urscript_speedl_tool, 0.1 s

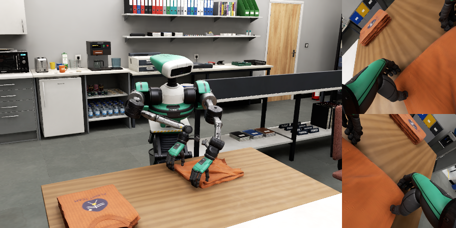R 45 791 1760, 7 100 6, -76 10 -64, 60, tips 15 9 124, 21 84 125, 4 84 125, -12 85 122, -28 87 109. L 161 790 1567, 11 99 4, 90 -12 42, 61, tips 15 -9 124, 21 -84 125, 4 -84 125, -13 -85 122, -27 -87 109. Base. Camera 819, 0 26 97, 100 -1 0

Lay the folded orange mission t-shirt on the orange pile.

speedl(in_tool([-0.004, 0.004, 0.030, 0.00, 0.00, 0.00]), a=5) # right
rq_move(95) # right
set_thumb([0.000, 0.000, 0.000]) # right
set_index([0.000, 0.000, 0.000]) # right
set_middle([0.000, 0.000, 0.000]) # right
set_ring([0.000, 0.000, 0.000]) # right
set_little([0.000, 0.000, 0.000]) # right
speedl(in_tool([0.005, -0.005, 0.026, 0.00, 0.00, 0.00]), a=5) # left
rq_move(95) # left
set_thumb([0.000, 0.000, 0.000]) # left
set_index([0.000, 0.000, 0.000]) # left
set_middle([0.000, 0.000, 0.000]) # left
set_ring([0.000, 0.000, 0.000]) # left
set_little([0.000, 0.000, 0.000]) # left
set_base([0.000, 0.000, 0.00])
